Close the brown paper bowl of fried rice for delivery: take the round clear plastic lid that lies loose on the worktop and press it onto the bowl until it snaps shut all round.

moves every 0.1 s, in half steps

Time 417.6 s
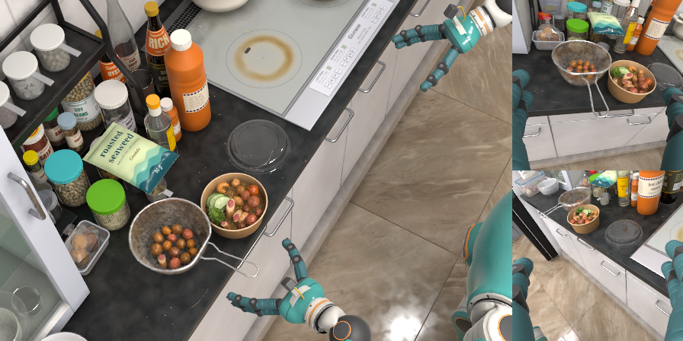C558 R573825517415543469472515595126t500425646i512574647m488574647e671856546 L493841404435536567568487572126t500575645i512426647m488426647e557812295

hold
Rt500498499i500503499m500503499
Rt500490494i500510495m500510495
Rt500481487i500520488m500520488
Rt500476482i500525484m500525484
Rt500481485i500521486m500521486
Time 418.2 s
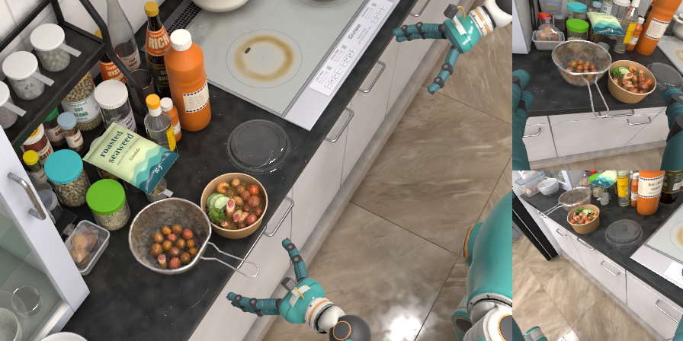C558 R573825517415543469472515595126t500405632i512594635m488594635e671856546 L493841404435536567568487573126t500575645i512426647m488426647e557812295

hold
hold
hold
R496502499t500501500i500499500m500499500
R480510498503502495500t500509508i500489506m500489506
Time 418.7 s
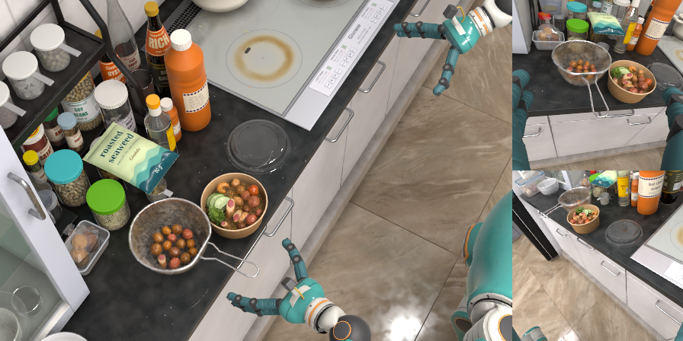C558 R573825517415543469472515595126t500399626i512601630m488601630e670856546 L493841404435536567568487573126t500575645i512426647m488426647e557812295

R459520496504504492500t500512510i500487508m500487508
R437530493507506489500i500489507m500489507
R422538492508508485500t500504502i500499500m500499500
R413542492509510482500t500514507i500489505m500489505
R409544492509510482500t500502501i500498501m500498501e419456516
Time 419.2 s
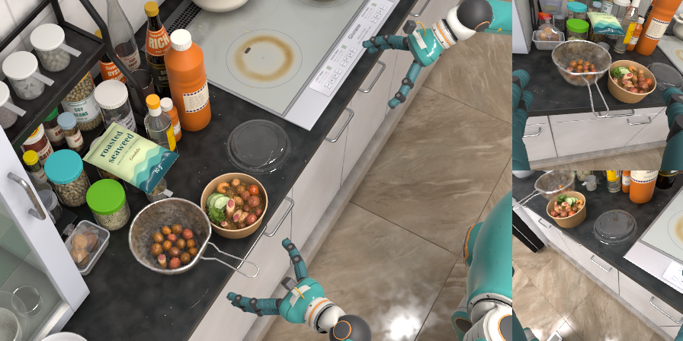C558 R554835515420556477480511597126t500414637i512587638m488587638e662842550 L493841404435536567568487573126t500575645i512426647m488426647e557812295

R408544490510510484500t500500501e397484508
R406546490509510482500e384502500
R406546488509510482500
R405546486511510482500
R406544488511510482500
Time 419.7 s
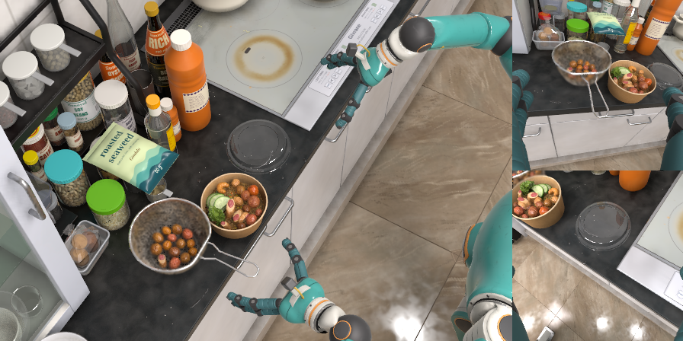C558 R529847512429570489490506599126t500411637i512588638m488588638e632841549 L493841404435536567567487573126t500575645i512426647m488426647e557812295

R406546488509510482500
R408546488509510482500
R408546488512510484500
R408544488512508484500
R412542487510508484500
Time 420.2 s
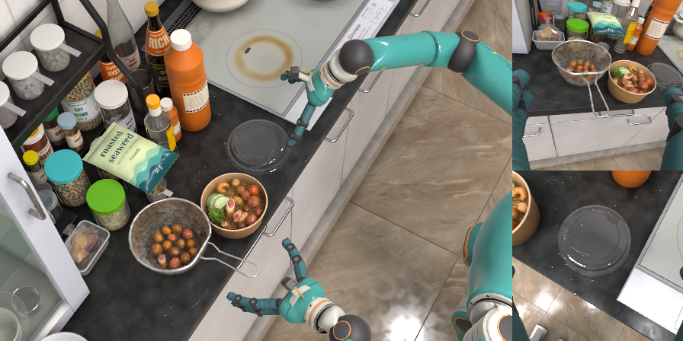C558 R504860510441581500498498600126t500411637i512588638m488588638e605840538 L493841404435536567567487573126t500575645i512426647m488426647e557812295

R423536489508508485500
R441528492507506489500
R467516494504504494500
R489506497
hold
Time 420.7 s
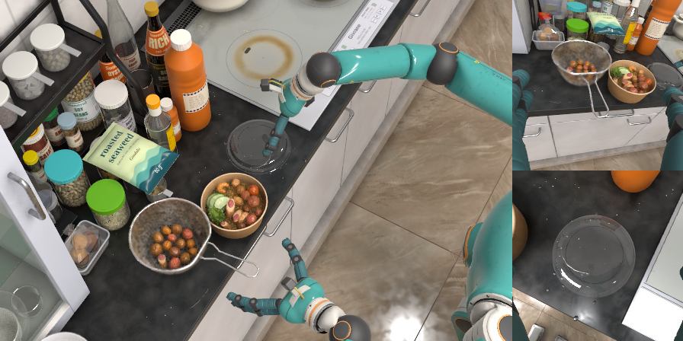C558 R494865509447585506502494600126t500411637i512588638m488588638e592838527 L493841404435536567568487573126t500575645i512426647m488426647e557812295

hold
R491520499t500504503i500496503m500496503
R480542498t500506503i500495502m500495502
R476560497t500503502i500497502m500497502
R476564497t500507504i500494503m500494503
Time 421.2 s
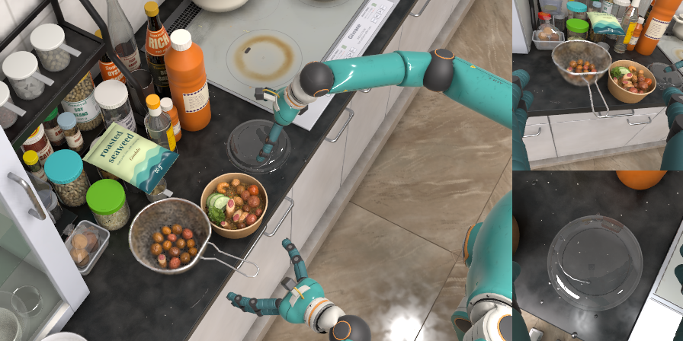C558 R490875508447585505502495600126t500415639i512584640m488584640e590841525 L493841404435536567568487573126t500575645i512426647m488426647e557812295

R483568499t500514506i500489505m500489505
R489564499t500501500i500500501m500500501
R496552499t500495498i500504499m500504499
R497536499t500491496
R500518500i500503498m500503498
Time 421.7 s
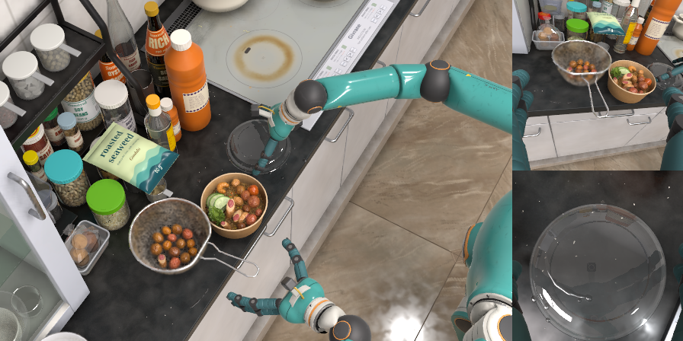C558 R488888508447585505502495600126t500416640i512584641m488584641e590848523 L493841404435536567568487572126t500575645i512426647m488426647e557812295

hold
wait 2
Rt500505503i500496503m500496503
Rt500512506i500489506m500489506
Ri500489506m500489506
Rt500509504i500488504m500488504
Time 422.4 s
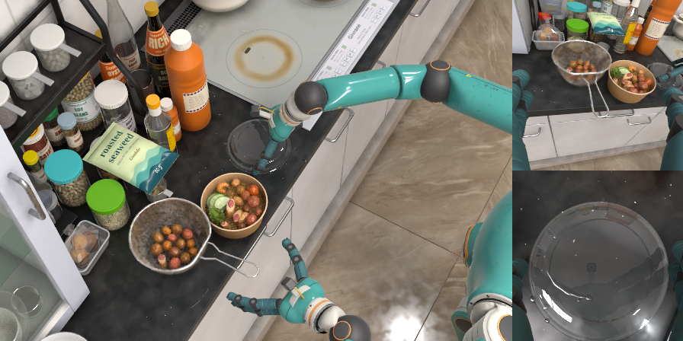C558 R488888508447585505502495600126t500423644i512577645m488577645e590849523 L493841404435536567568487572126t500575645i512426647m488426647e557812295

Rt500495498i500498501m500501500
Rt500497499i500502499m500499500
Rt500502501i500501500m500497502
Rt500511504i500493503m500490504
Rm500490504
Rt500511505i500491503m500489504
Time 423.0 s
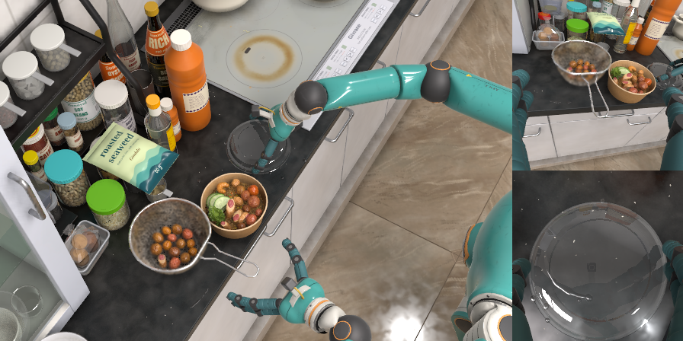C558 R488888508447585505502495600126t500425645i512569648m488575646e590848523 L493841404435535567568487572126t500575645i512426647m488426647e557812295

Rt500510504i500493501m500488503
hold
Rt500509503i500497500
hold
Rt500509503m500490503
R498502501
R498486501
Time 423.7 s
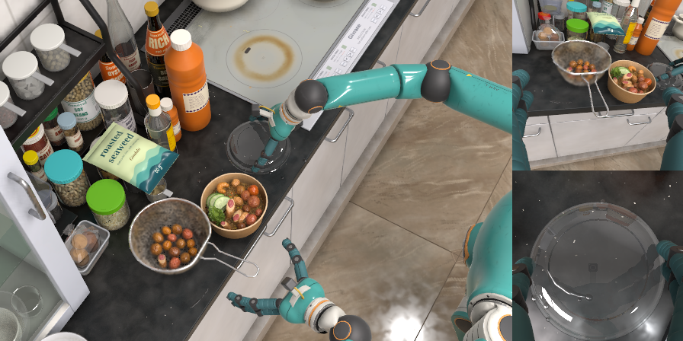C558 R488888508447585505502496600124t500427646i512565648m488572646e590848523 L493841404435536567568487572126t500575645i512426647m488426647e557812295

R500466500
R499438498500496500500
R498422492500492500500
R493416471500490500500
R489422447500488500500m500489503
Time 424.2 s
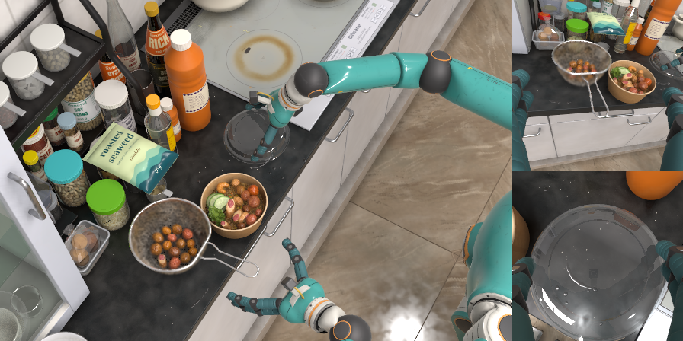C558 R487870504447585502496495600124t500428646i512565648m488572646e588840523 L493841404435536567568487573126t500575645i512426647m488426647e557812295

R483446421500486500500e469476464
R480474406502486499500
R478494398502486499500
R478500398500486500500
R479506402498486501500
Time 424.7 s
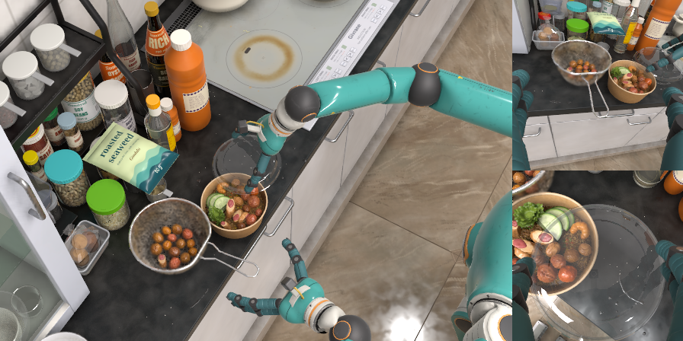C558 R482865478447585495483495598124t500428646i512565648m488572646e579835511 L493841404435536567568487573126t500575645i512426647m488426647e557812295

R481510409500488500500
R485512427500492500500
R489510447
R495506472501498502500
R499502490
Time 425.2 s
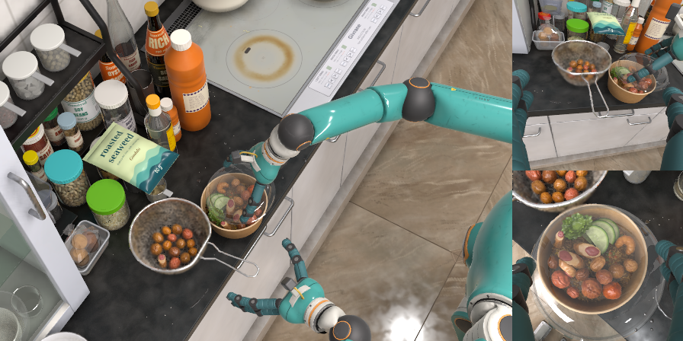C558 R479867463447585493477494597124t500428646i512565648m488572646e574835500 L493841404435536567568487573126t500575645i512426647m488426647e557812295

hold
Rt500507502i500498501m500488503
R498502501
R494508500499500503500
R491516497497500505500
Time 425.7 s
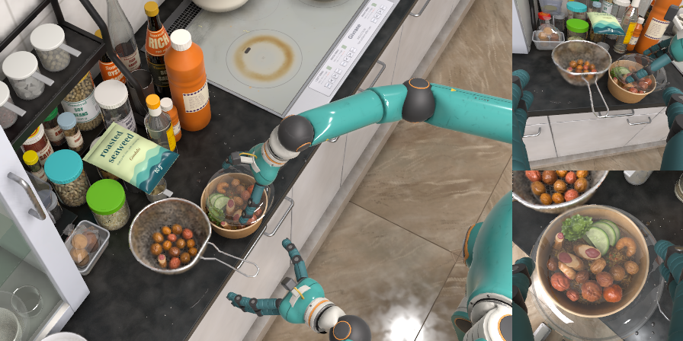C558 R478868463446584492478495597124t500427646i512564649m488571646e574836500 L493841404435536567568487573126t500575645i512426647m488426647e557812295

R488520495497500505500
R487520494497500505500
R490514495499500503500
R494510496
R497504497
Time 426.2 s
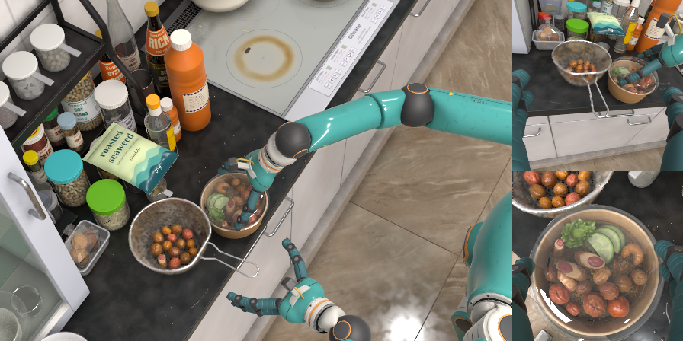C558 R476872462444582491478496597123t500427646i512564649m488571646e574838499 L493841404435536567568487573126t500575645i512426647m488426647e557812295

R497502499
hold
hold
R502502499501500504500
R503504501501500508500
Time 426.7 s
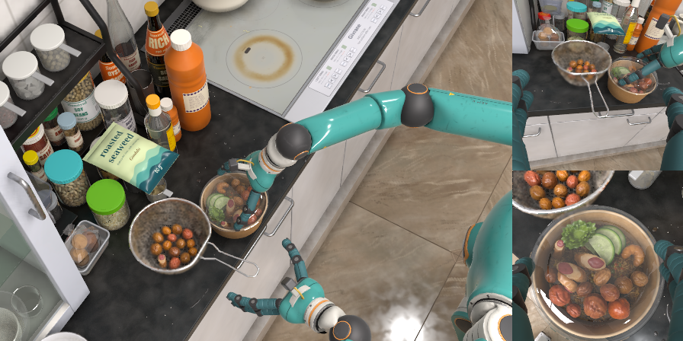C558 R475872462443581491478495597123t500427646i512564649m488571646e574839499 L493841404435536567568487572126t500575645i512426647m488426647e557812295

R503508501
R500508500
R500506500
R500508500
R500510500
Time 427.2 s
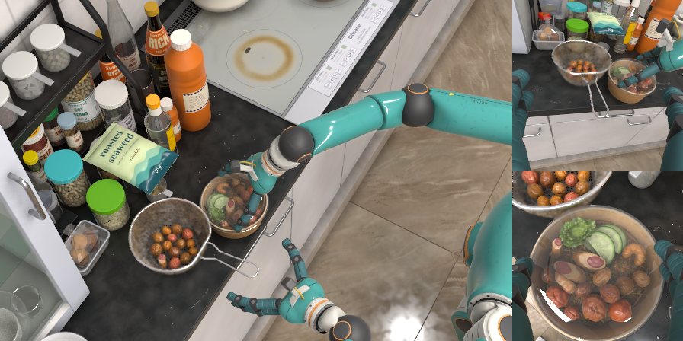C558 R476874462441580491478495597124t500427646i512564649m488571646e575841501 L493841404435536567568487572126t500575645i512426647m488426647e557812295

R500512500
R502518499
R500522500
R500526500
R501532502
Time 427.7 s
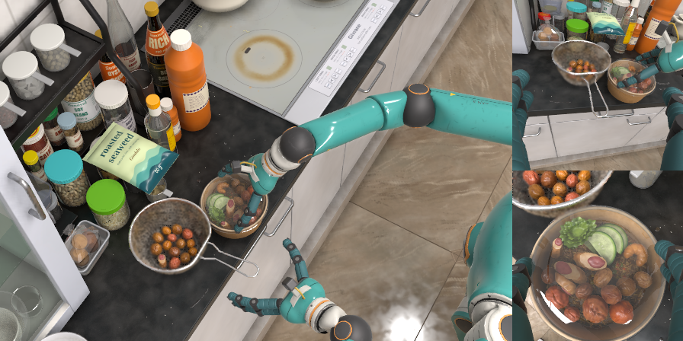C558 R476875462440579490478495597124t500427646i512564649m488572646e575842501 L493841404435535567568487572126t500575645i512426647m488426647e557812295

R501536502t500506502i500499500m500486504
R501542502t500509503i500497500m500489503
hold
hold
hold
R501528502t500508503i500498501m500490504e497512490
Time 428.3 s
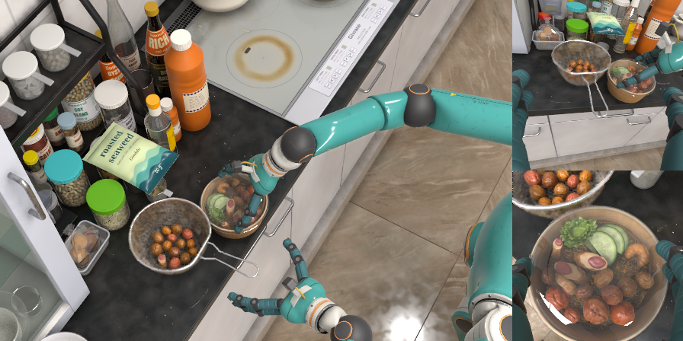C558 R476875462439579489478496597125t500427646i512565648m488574645e576843502 L493841403435535567568487572126t500575645i512426647m488426647e557812295

R501516502t500507502i500499500m500490503
R501506502t500506502m500491503
R501500502t500505502i500499500
R501496502i500501500m500492502
R500492500m500493502
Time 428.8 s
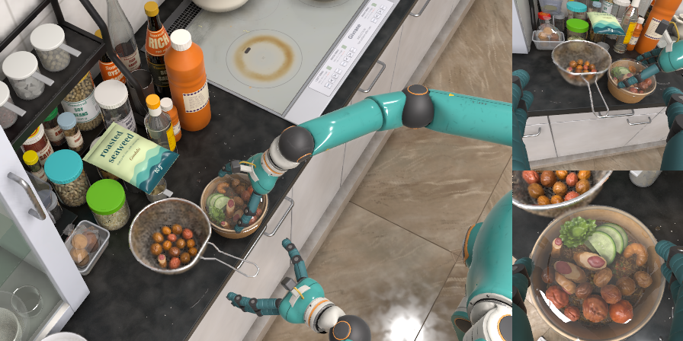C558 R476875462441580490478496597125t500427646i512564648m488572646e575842501 L493841404435536567568487572126t500575645i512426647m488426647e557812295

Rt500505502m500494502
Rm500495502
Rt500505501m500494502
hold
R500498500t500503501m500495501
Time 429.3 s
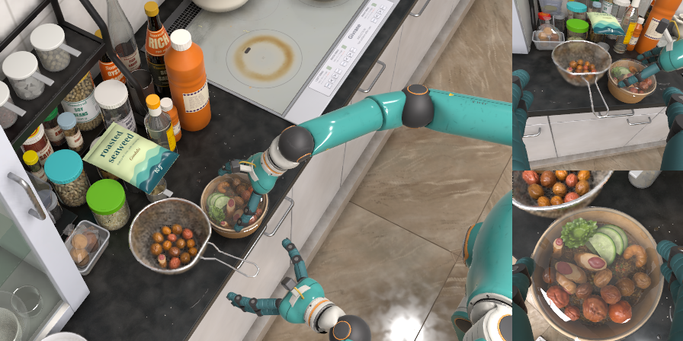C558 R476874462441580491478495597124t500428646i512566648m488572646e575841501 L493841404435536567568487573126t500575645i512426647m488426647e557812295

Rt500501501m500498501
R500496500t500499500i500501500m500501500
R502494499t500498500i500503500m500503500
R502492499t500496499i500504500m500504500
R500484500t500493497i500509498m500507498
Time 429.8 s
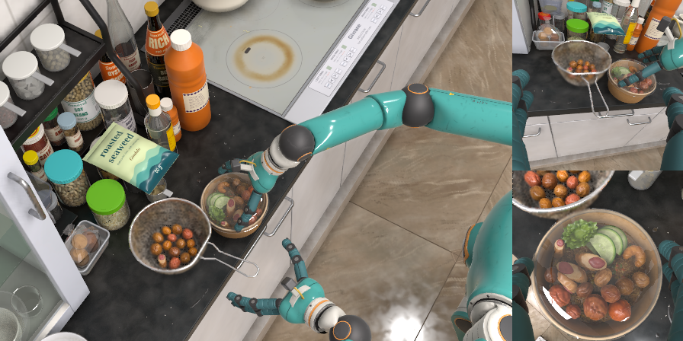C558 R476873462441580491478494597126t500425646i512568648m488575646e575841501 L493841404435536567568487572126t500575645i512426647m488426647e557812295

R501472502t500489493i500514493m500510494
R505454503t500491494i500513493m500508495
R513440502m500505496
R529426505
R545422511i500502499
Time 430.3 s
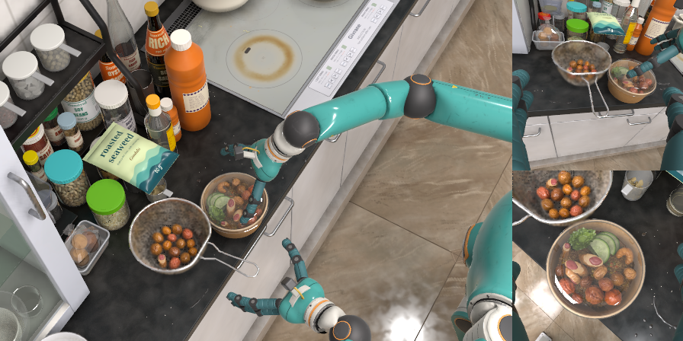C558 R479859462441580491478494597126t500415639i512583641m488584640e575834503 L493841404435535567568487572126t500575645i512426647m488426647e557812295

R553428514
R557442513i500501500
R547456510e515494527
R536468507e510494518
R520486504
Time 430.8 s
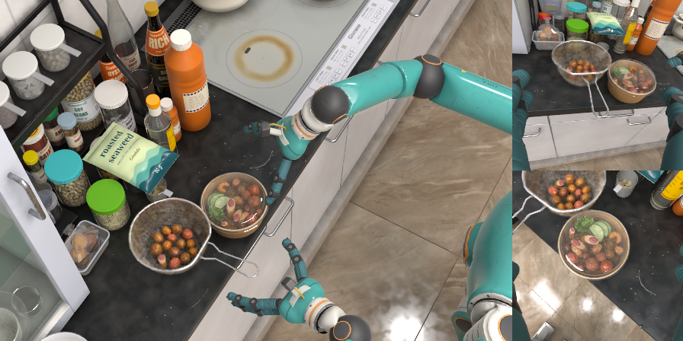C558 R492844465441580491478494597126t500414639i512584640m488584640e580829512 L493841404435535567568487572126t500575645i512426647m488426647e557812295

hold
R500500500
hold
hold
hold
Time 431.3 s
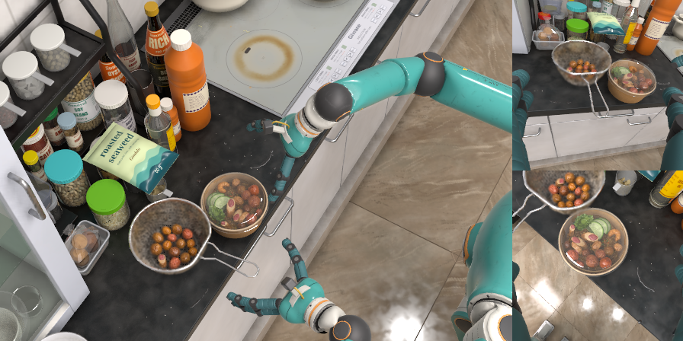C558 R493844466441580491478494597126t500414639i512584641m488584640e580829512 L493841404435536567568487572126t500575645i512426647m488426647e557812295

hold
hold
hold
hold
hold
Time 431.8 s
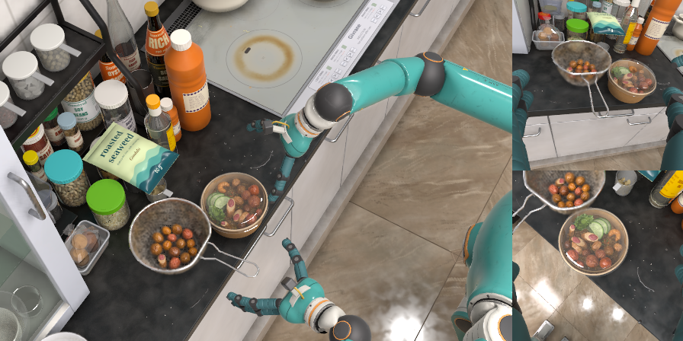C558 R493844466441580491478494597126t500414639i512584641m488584640e580829512 L493841404435536567568487572126t500575645i512426647m488426647e557812295

done
